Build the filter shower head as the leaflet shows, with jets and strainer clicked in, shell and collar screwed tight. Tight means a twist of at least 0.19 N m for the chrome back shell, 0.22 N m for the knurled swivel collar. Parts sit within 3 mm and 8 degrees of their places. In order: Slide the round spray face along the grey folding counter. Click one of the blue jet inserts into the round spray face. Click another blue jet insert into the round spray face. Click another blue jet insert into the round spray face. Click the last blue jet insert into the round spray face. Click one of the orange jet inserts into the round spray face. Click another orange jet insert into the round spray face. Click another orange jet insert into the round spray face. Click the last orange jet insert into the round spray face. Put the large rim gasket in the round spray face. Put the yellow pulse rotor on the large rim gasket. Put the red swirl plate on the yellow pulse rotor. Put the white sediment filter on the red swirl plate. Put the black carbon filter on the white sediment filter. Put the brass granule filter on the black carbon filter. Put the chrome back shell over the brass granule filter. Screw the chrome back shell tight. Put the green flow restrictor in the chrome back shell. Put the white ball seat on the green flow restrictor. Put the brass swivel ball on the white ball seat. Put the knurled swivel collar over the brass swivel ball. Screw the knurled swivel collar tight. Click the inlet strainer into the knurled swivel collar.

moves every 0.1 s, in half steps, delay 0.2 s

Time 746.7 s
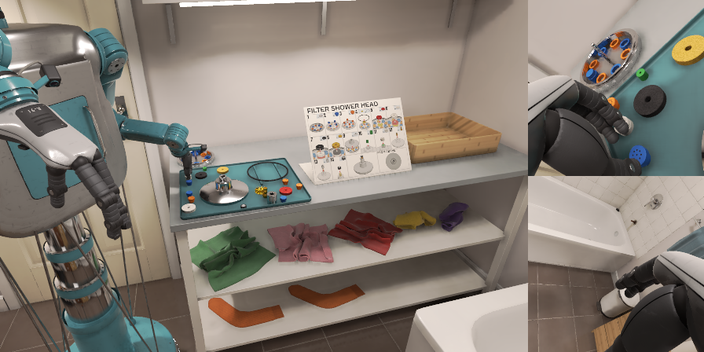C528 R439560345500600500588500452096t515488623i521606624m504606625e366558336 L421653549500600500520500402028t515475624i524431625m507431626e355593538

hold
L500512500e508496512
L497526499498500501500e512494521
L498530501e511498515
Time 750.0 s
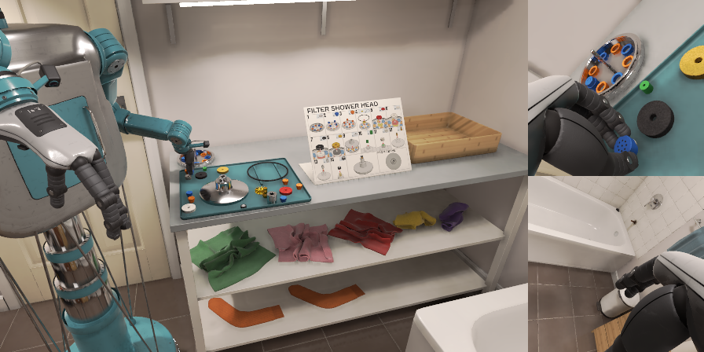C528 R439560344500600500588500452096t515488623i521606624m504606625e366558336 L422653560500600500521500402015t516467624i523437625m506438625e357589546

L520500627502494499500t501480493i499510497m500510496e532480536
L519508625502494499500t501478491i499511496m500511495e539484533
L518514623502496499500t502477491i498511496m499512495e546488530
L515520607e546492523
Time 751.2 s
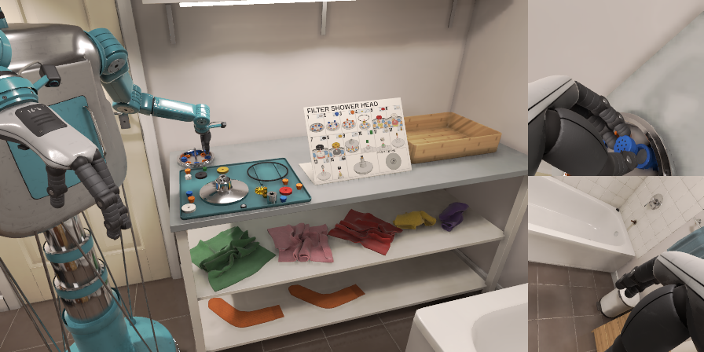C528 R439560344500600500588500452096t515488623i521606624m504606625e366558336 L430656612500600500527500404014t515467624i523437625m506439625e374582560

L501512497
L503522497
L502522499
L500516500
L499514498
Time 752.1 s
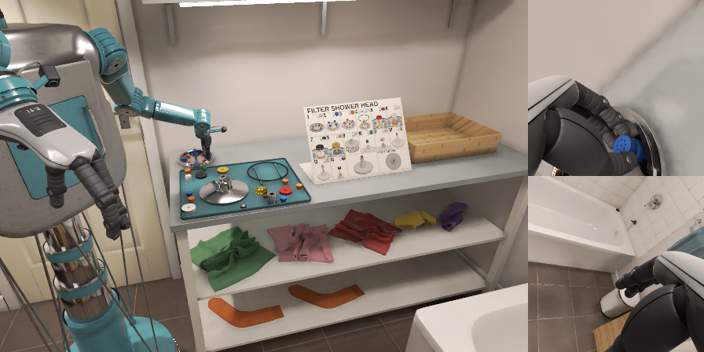C528 R439560344500600500588500452096t515488623i521606624m504606625e366558336 L430661611500600501527501404014t515467624i523437625m505439625e375584559

L498522496497500499500
hold
hold
L499510498
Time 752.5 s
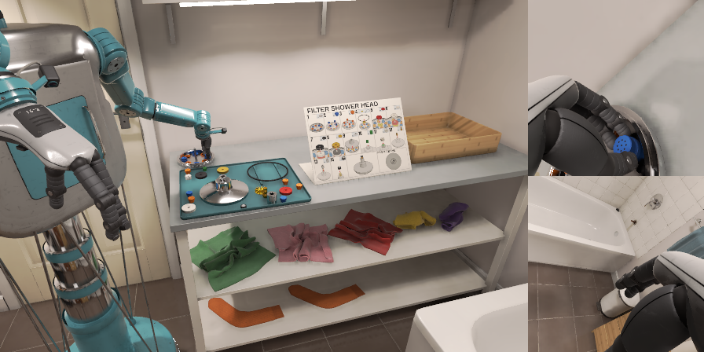C528 R439560344500600500588500452096t515488623i521606624m504606625e366558336 L430662611500600501527501404014t515467624i523438625m505439623e376585559

L499502498t502482494i499508498m500508498
L499500498t501494498i500503499m500503499
Lt500501500i500499500m500500499
Lt500501500m500499500
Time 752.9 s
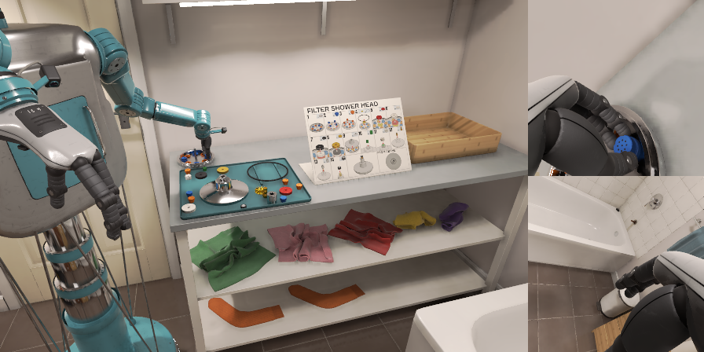C528 R439560344500600500588500452096t515488623i521606624m504606625e366558336 L430662611500600500527500404014t515468624i524437625m505439624e376584559

Lt500502500i499498500m500499500
Lm500499500
L500500500
L500490500m500499500
L502478499
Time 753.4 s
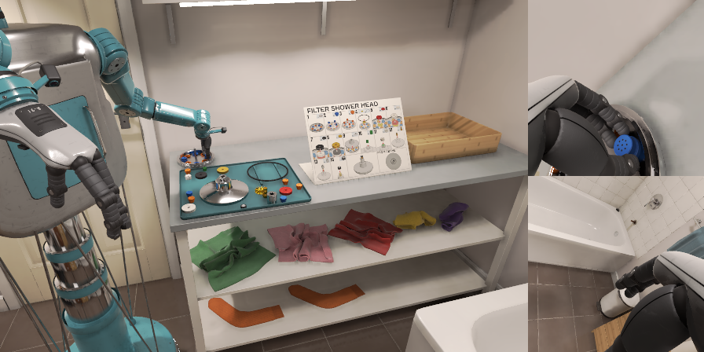C528 R439560344500600500588500452096t515488623i521606624m504606625e366558336 L430662611500600500527500404019t515470624i523435625m505437624e375584559

L503474492
L504478485t500502500
L506490484i501500500m501498501
L506504489t500502500
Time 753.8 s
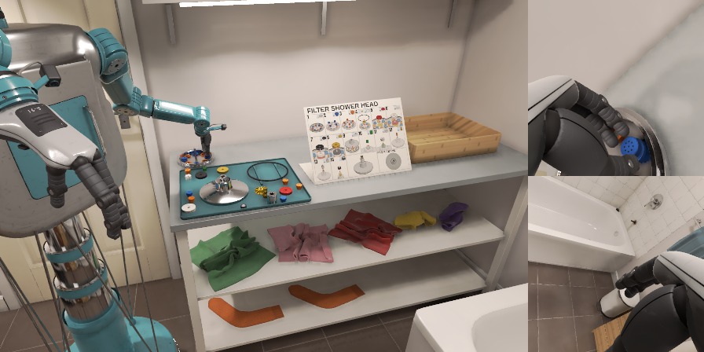C528 R439560345500600500588500452096t515488623i521606624m504606625e366558336 L430658610500600500527500404020t515470624i523434625m505436624e374583559

L503514492i501499500m501498501
L500518496
L499520498m500499501
L498522496
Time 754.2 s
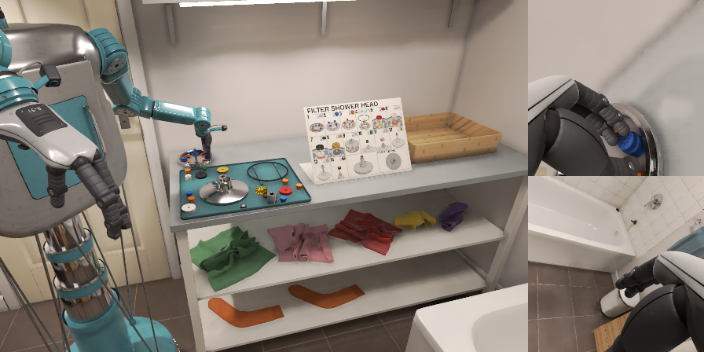C528 R439560345500600500588500452096t515488623i521606624m504606625e366558336 L431658608500600500527500404023t515472624i524434625m506435625e374584559

L498522496i500499501m500498501
Lm500497501
Li500498502
Lm500496502
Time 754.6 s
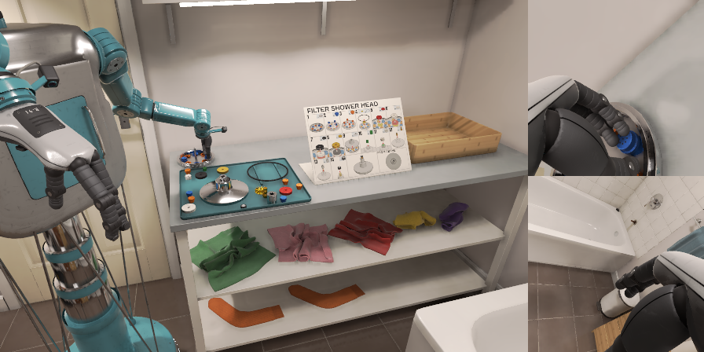C528 R439560344500600500588500452096t515488623i521606624m504606625e366558336 L431659608500600502527502404022t515472624i524435624m506435624e374585558

Li500497502
L498506496m501496502e498494505
L498482495i501496501
L496460476496504502500t500502501i501496501m501496501
L495448436498508501500i500498499m500499499
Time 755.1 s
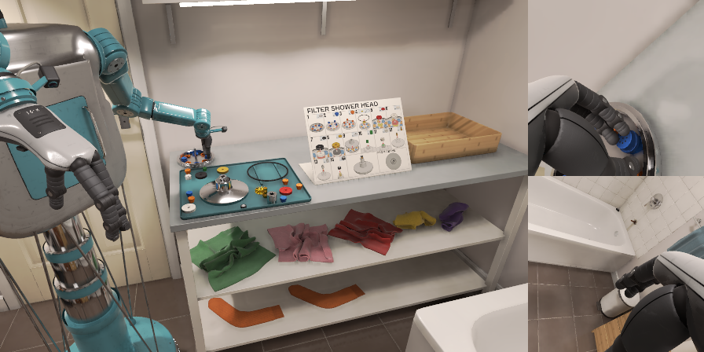C528 R439560344500600500588500452096t515488623i521606624m504606625e366558336 L431659607500600501527501404025t515472624i523433626m507432626e374585558

L491460401500514500500i500500499m499501499
L490476386500520500500i500501499e451496483
L491488381498524501500i500501500e458496484
L492494379498526501500e466500482
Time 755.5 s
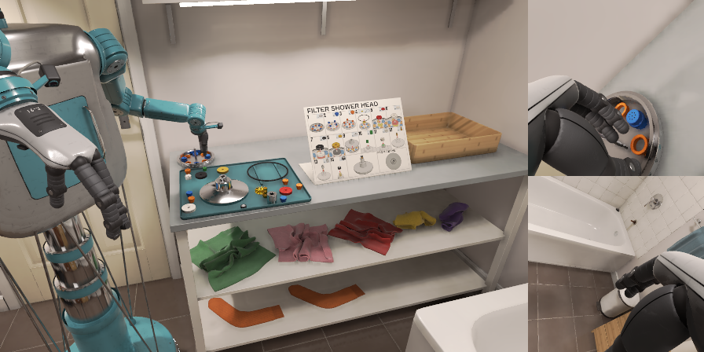C528 R439560344500600500588500452096t515488623i521606624m504606625e366558336 L430650592500600501520501402029t515474625i524431625m506431626e366583557

L491496377498526501500e471506480
L489500378498528501500e478508479
L490504380498528501500e484512479
L490506380498526501500e492518477
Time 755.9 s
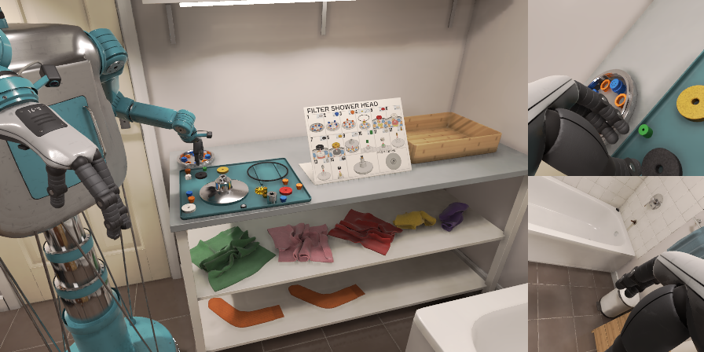C528 R439560344500600500588500452096t515488623i521606624m504606625e366558336 L428648567500600500501500400028t515475625i524432626m506431625e358583553

L491510381498524501500e501524473
L492514385498520501500e506530469
L493516402500514500500e509530467
L495520425500510500500e508528470
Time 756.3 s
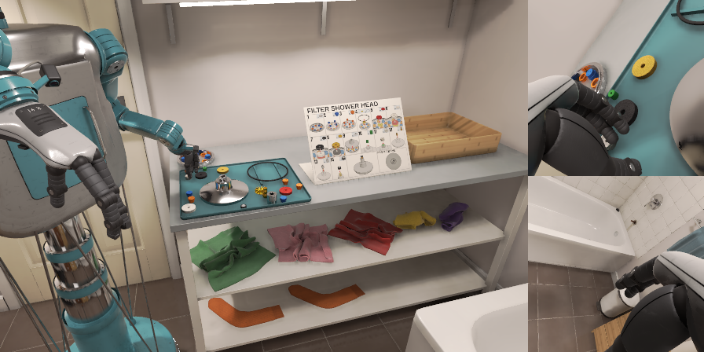C528 R439560345500600500588500452096t515488623i521606624m504606625e366558336 L426650542500600500482500402028t515475625i524432626m506431625e356586548

L497520455e504518480
L498510481
hold
hold
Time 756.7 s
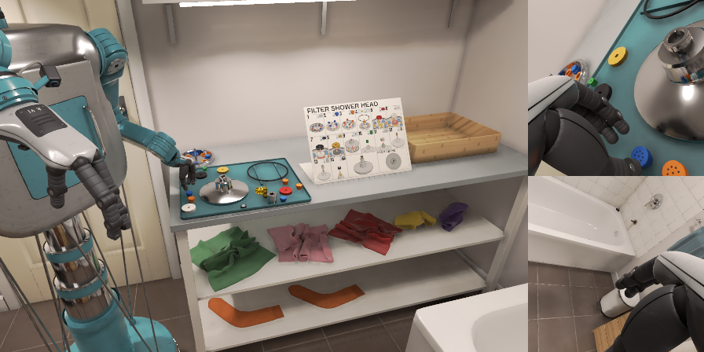C528 R439560344500600500588500452096t515488623i521606624m504606625e366558336 L425653528500600501476501403028t515475625i524432626m506431625e358592542

hold
L500514500497500499500
L501528502
L501530502
L500526500
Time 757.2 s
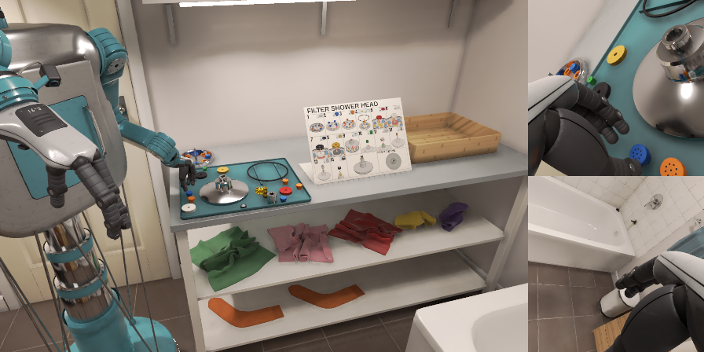C528 R439560344500600500588500452096t515488623i521606624m504606625e366558336 L425654528500600500476500403028t515475625i524432626m506431625e358592542

L500520500
L500514500
hold
L500502500
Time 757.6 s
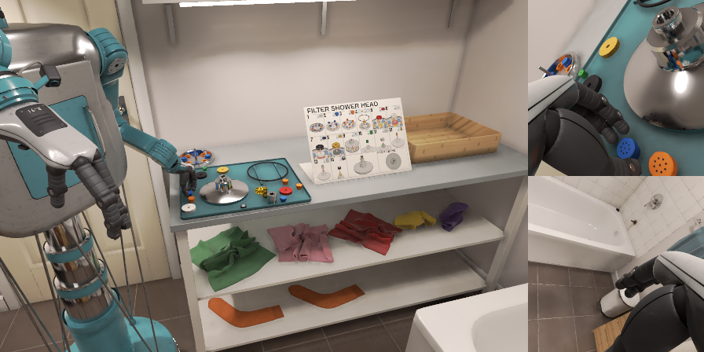C528 R439560344500600500588500452096t515488623i521606624m504606625e366558336 L425660528500600499476499403028t515475625i524432626m506431625e358593541

hold
Lt500494500i500506500m500505500
hold
Lt500494500i500506500m500505500
Lt500494500i500506500m500505500
